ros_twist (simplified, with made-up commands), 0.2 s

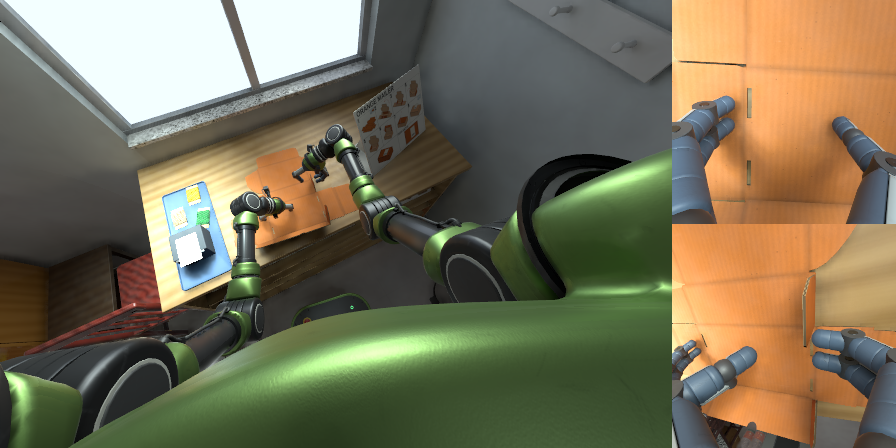R 648 -68 866, 2 28 -96, 7 -96 -27, 48, tips 0 -33 129, 12 32 131, -12 33 131. L 575 95 800, 30 4 -95, 3 -100 -3, 97, tips 0 58 145, 12 -55 147, -12 -57 146. Base. Camera 89 -18 1646, 39 -12 -91, -29 -96 0

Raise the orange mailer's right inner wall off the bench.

right_twist: {linear: {x: -0.101, y: -0.189, z: -0.041}, angular: {x: -0.11, y: 0.04, z: 0.03}}
right_gripper: {position: 0.049}
right_thumb: {thumb_x: 0.000, thumb_y: 0.000, thumb_z: 0.000}
right_index: {index_x: 0.000, index_y: 0.000, index_z: 0.000}
right_middle: {middle_x: 0.000, middle_y: 0.000, middle_z: 0.000}
left_twist: {linear: {x: 0.000, y: 0.000, z: 0.000}, angular: {x: 0.00, y: 0.00, z: 0.00}}
left_gripper: {position: 0.095}
left_thumb: {thumb_x: 0.000, thumb_y: 0.000, thumb_z: 0.000}
left_index: {index_x: 0.000, index_y: 0.000, index_z: 0.000}
left_middle: {middle_x: 0.000, middle_y: 0.000, middle_z: 0.000}
cmd_vel: {linear: {x: 0.000, y: 0.000}, angular: {z: 0.00}}
